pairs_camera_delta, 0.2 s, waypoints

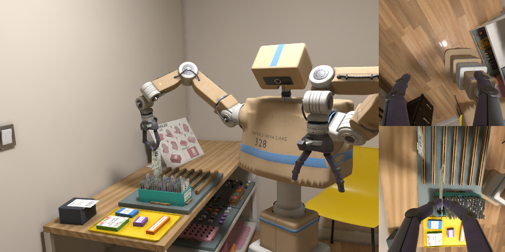R -179 110 1748, 14 96 26, 92 -4 -38, 0, tips 0 -5 145, 0 6 146. L 376 164 1043, 5 98 18, -64 -11 76, 126, tips 0 75 146, 0 -74 147. Base. Camera 659, -5 -98 -18

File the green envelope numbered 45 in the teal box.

R: position x=+41 y=-4 z=-42 rotation rx=-1.8 ry=+0.1 rz=-0.1 thumb thumb_x=+0 thumb_y=+23 thumb_z=-14 index index_x=+0 index_y=-34 index_z=-23 | L: position x=+0 y=+0 z=+0 rotation rx=+0.1 ry=+0.0 rz=+0.1 | base forward=+0 left=+0 turn_left=+0.0
